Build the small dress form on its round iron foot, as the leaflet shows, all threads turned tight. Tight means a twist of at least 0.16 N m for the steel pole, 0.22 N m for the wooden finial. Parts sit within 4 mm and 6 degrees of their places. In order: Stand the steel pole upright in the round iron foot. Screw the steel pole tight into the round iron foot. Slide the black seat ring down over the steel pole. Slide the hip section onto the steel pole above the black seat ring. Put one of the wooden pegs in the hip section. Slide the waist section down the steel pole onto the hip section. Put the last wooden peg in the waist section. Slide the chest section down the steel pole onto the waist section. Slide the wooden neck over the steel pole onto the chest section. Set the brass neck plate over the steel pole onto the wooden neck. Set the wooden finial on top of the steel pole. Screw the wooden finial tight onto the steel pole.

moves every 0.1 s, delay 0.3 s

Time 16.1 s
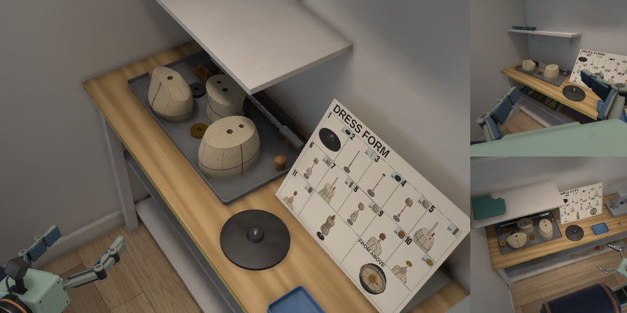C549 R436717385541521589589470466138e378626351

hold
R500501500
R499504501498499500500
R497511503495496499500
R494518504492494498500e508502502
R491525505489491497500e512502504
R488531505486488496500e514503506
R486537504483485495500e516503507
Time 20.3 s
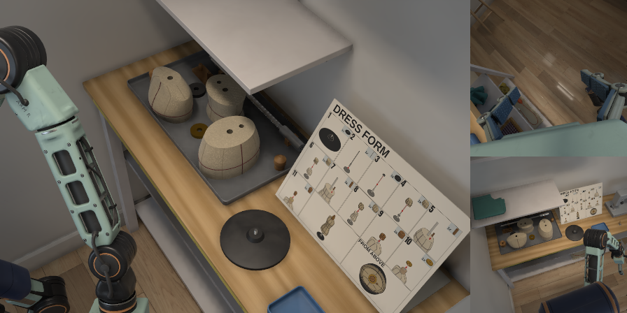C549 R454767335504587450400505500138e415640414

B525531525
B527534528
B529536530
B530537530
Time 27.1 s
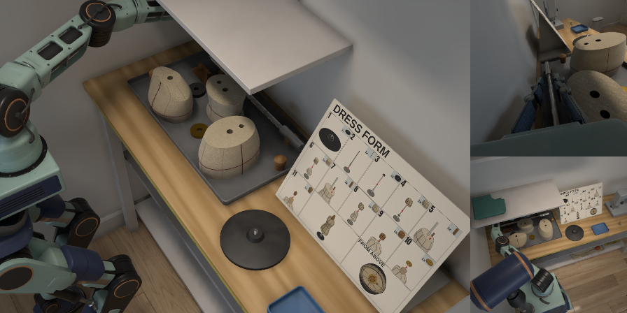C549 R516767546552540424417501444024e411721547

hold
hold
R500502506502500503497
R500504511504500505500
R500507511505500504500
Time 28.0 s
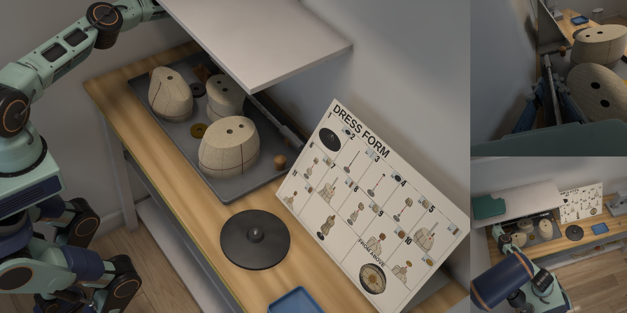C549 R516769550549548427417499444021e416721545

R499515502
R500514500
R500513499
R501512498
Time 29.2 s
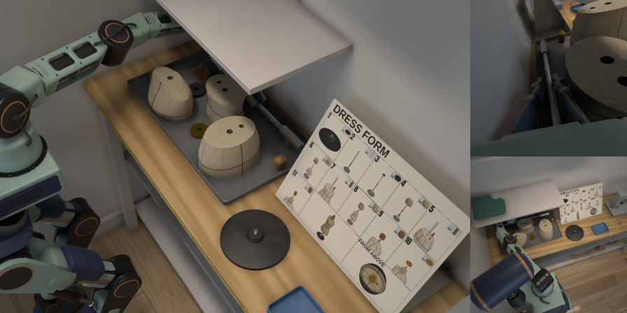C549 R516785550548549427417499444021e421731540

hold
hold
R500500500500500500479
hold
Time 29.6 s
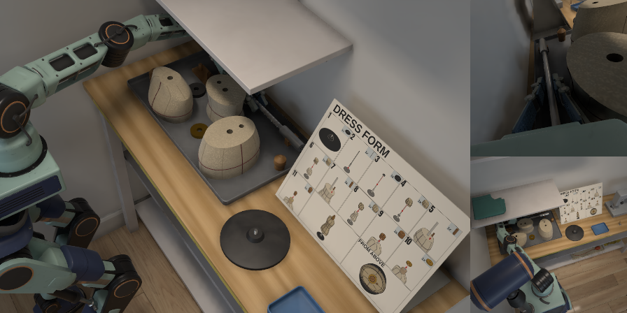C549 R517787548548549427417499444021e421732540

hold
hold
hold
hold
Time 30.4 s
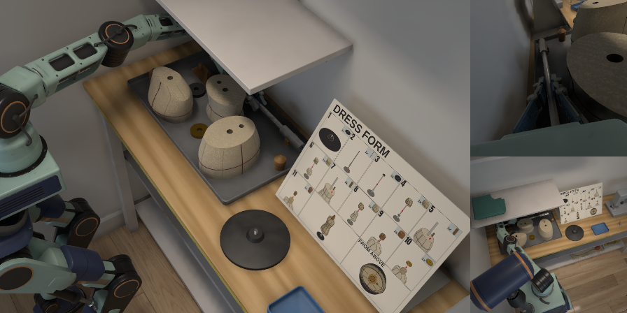C549 R517787548548549427417499444013e421732540

R497487505
R498492503
hold
hold
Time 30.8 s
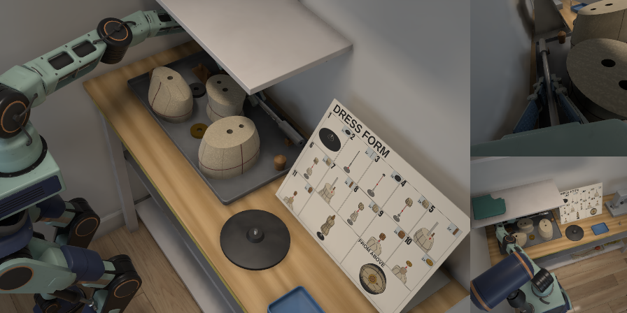C549 R516783550548549428417499444013e421729541

R500499499
hold
R500494500
R499485501
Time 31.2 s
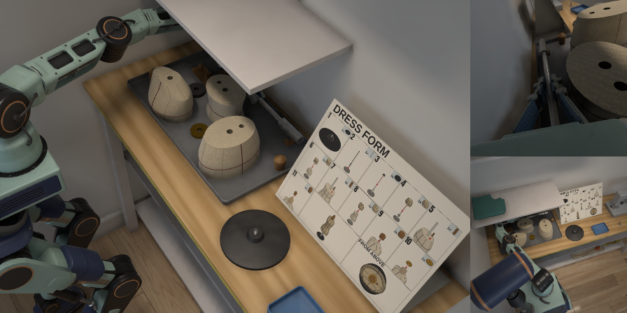C549 R516782550548549427417499444013e420729541

R499477502
R499474502
R498475500498501499500e492490506
R495474498496502497500e490493505
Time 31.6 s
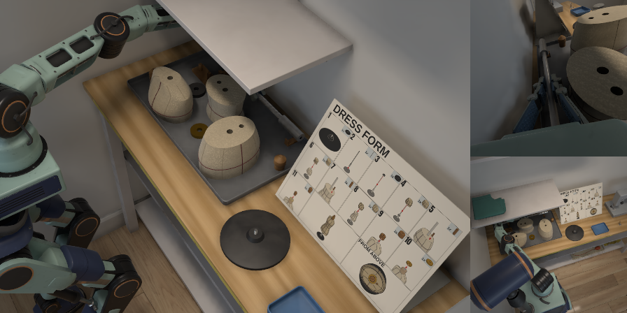C549 R516778550548549428417499444013e419726542

R493473493494503492500
R492471486491505487500
R494474474492507483500
R502476463495506479500
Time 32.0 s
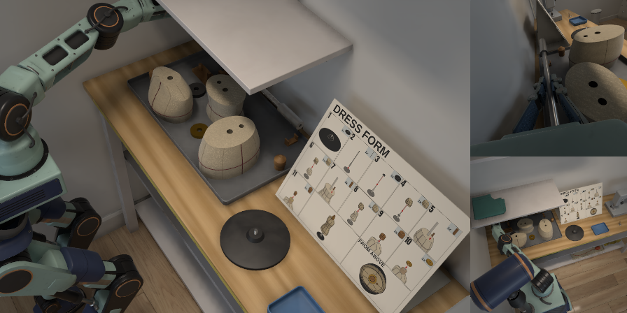C549 R515766550549545425416500445013e416721545

R510477453499504478500
R517480448503502478500
R520482445507500479500
R521485444509499481500
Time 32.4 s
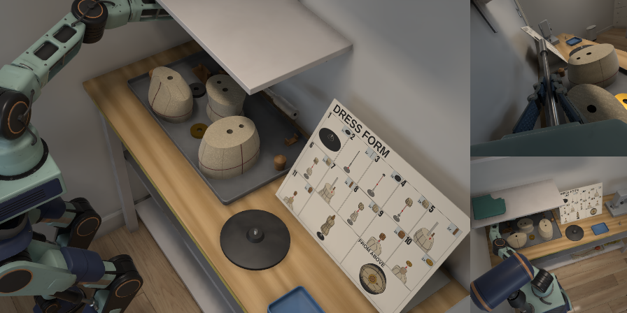C549 R514756537551525418414519452013e406720550

R519488443511499483500
R517491441513498484500
R511494441514498485500e493515503
R504498440514498487500e494514503
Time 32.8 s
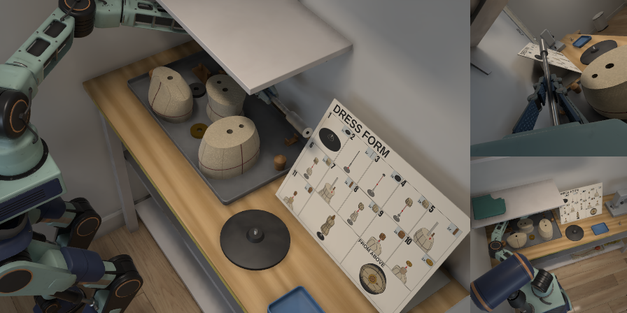C549 R523749513558518420424548456013e399717552

R497502440515497489500e498497501
R487507440517498491500
R479510443517499493500
R474512445518499496500
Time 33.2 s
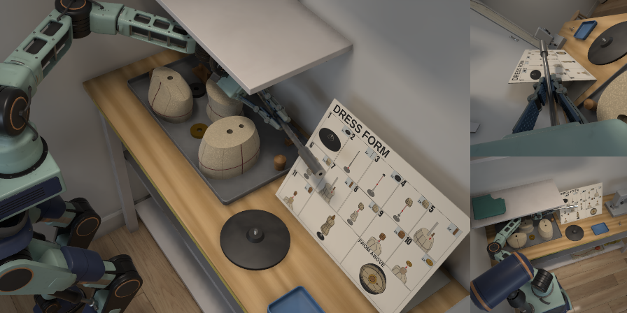C549 R528747487565523427438571467013e397718553

R470510446519500498500
R467508446520502500500
R469502451520503501500
R476493458520504502500
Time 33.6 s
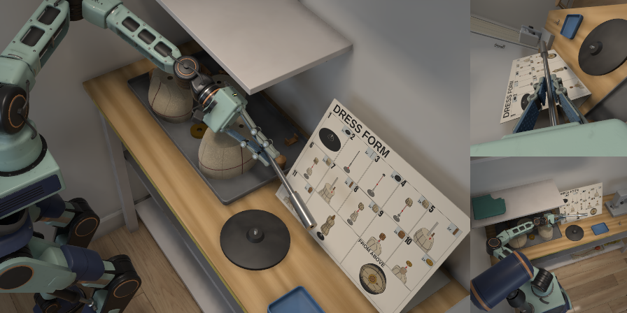C549 R519752462570535437445582486013e398704551

R483486463520505502500
R490478466521506502500
R497472470521507502500
R503469476521508502500
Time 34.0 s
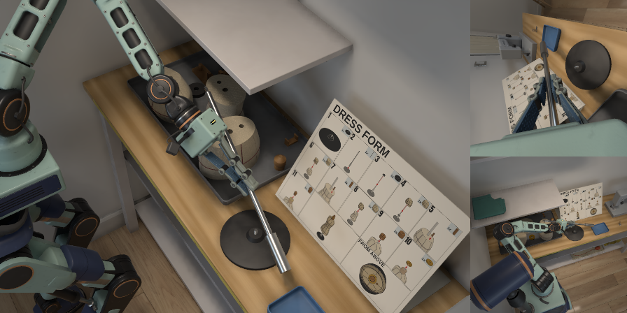C549 R507751441566554448444582513013e409666531

R508468481521510501500
R512472487521511500500
R515481493521511500500
R516489499521511499500
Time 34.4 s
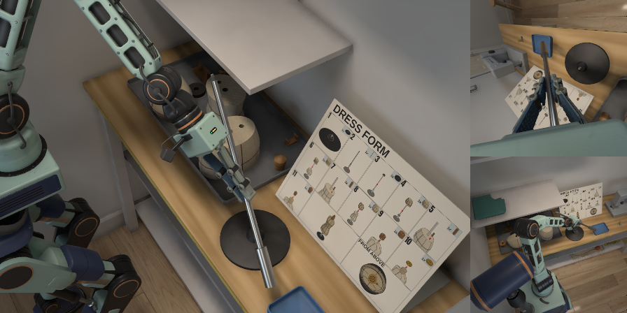C549 R506739429558571461445570545013e405638493

R514494504521511499500
R509495508521510499500
R506493510521509500500
R502489509521507501500
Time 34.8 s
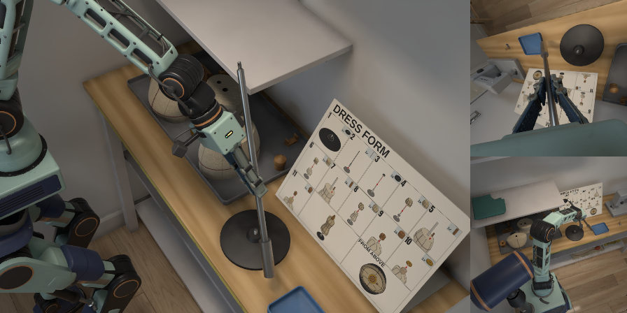C549 R513732427552583478454549574013e404633473

R499488508520505502500
R497490507518504502500
R496495507515504501500
R497502504510503501500
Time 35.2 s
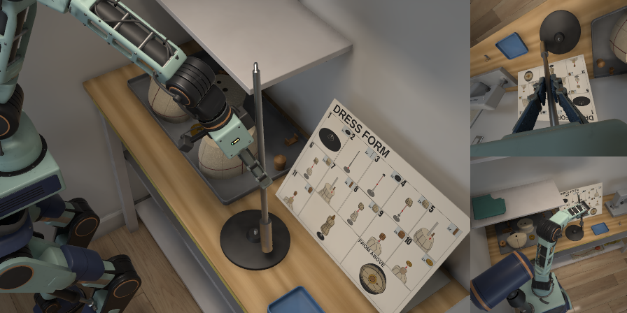C549 R515728431548588500463521591013e407634466

R498507502505501500500
R499506501502500500500
R499503500
hold
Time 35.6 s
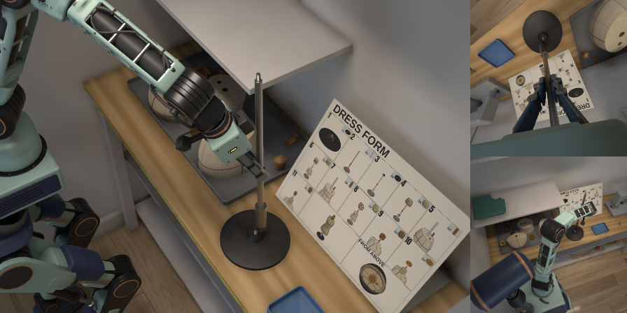C549 R513727433547587515467501594013e409635462

hold
hold
hold
hold
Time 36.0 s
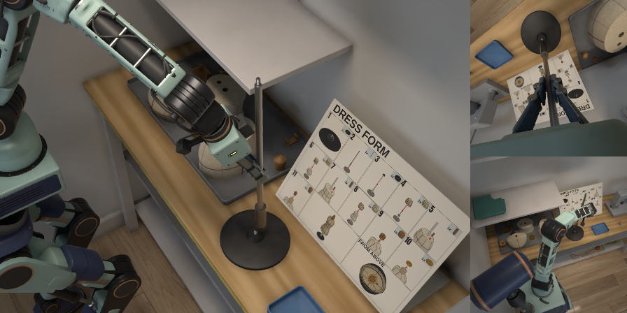C549 R513729433547587516467501594013e409636462

R499499500500500503500
R499498500499500505500
R500500499
R500502500499500501500
R499503500
R500504500
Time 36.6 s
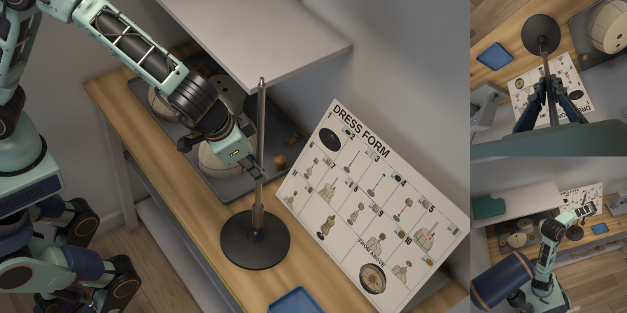C549 R513728433543589515467500594013e411636462

R500505500
R500505500
hold
hold
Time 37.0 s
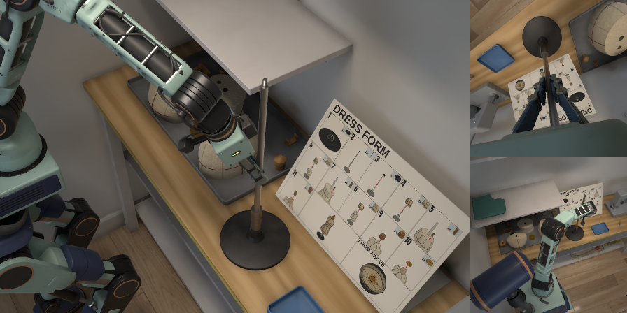C549 R513730433542590514467500594013e412637462

hold
R499502500
R500505500500500500531
R500504500
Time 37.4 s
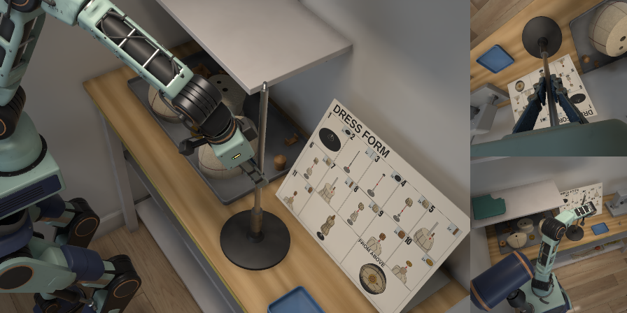C549 R513732433542590514467500594013e412637462

hold
hold
hold
hold
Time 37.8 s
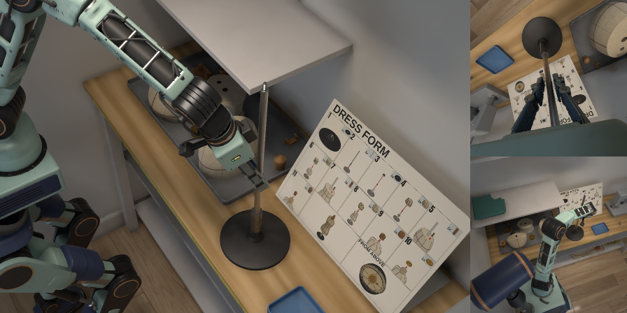C549 R513733433542590514467500594029e413637462

R499498499
R495491496501497498500
R490483492502493496500
R484474487502489495500
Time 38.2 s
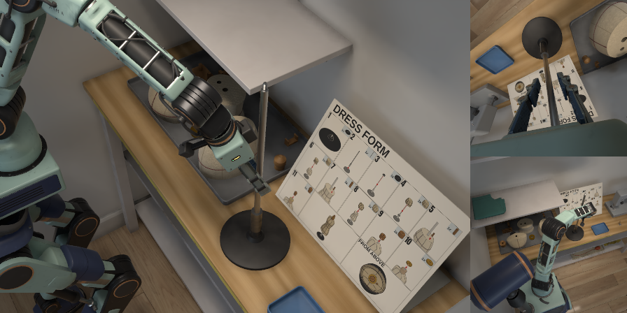C549 R513733433542590514467500594044e413637462

R482467484502486495500
R482462485503484496500
R484461487502484498500
R489462491499484501500
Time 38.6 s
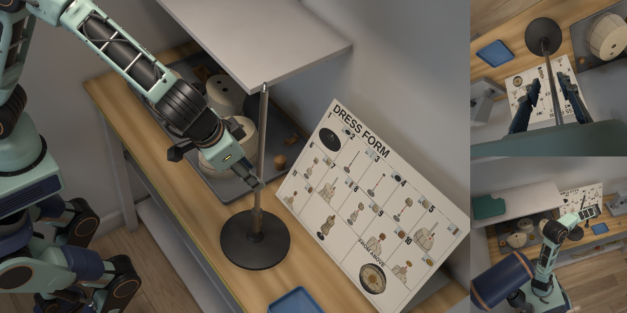C549 R508724429545587521456501590044e408635459

R494465495497485504500
R501471501494487508500
R507477505491489510500
R512482509490491510500
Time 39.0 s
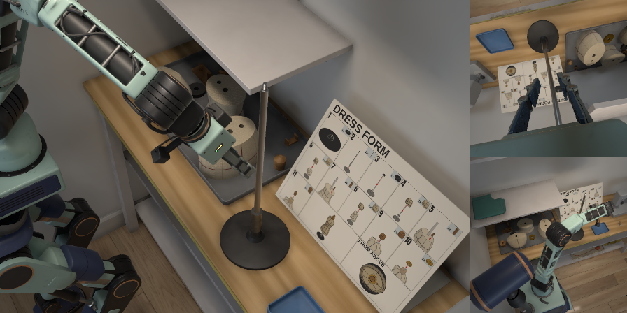C549 R502707424540586532436502577044e405634455

R513486511489493511500
R515489512488494511500
R516490513488494510500
R516492512488495509500
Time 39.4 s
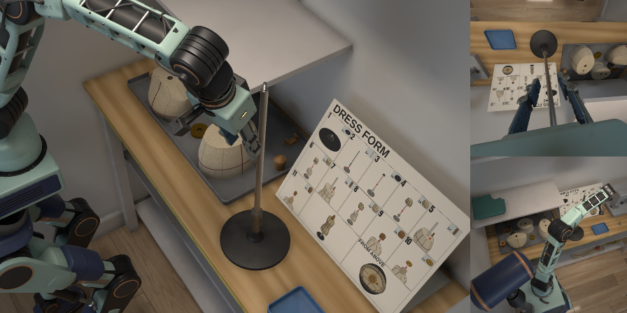C549 R504697426523594525424501565044e413638454

R514492510489495509500e534529505
R511494508491496507500e528527503
R508497506494498504500
R503498503
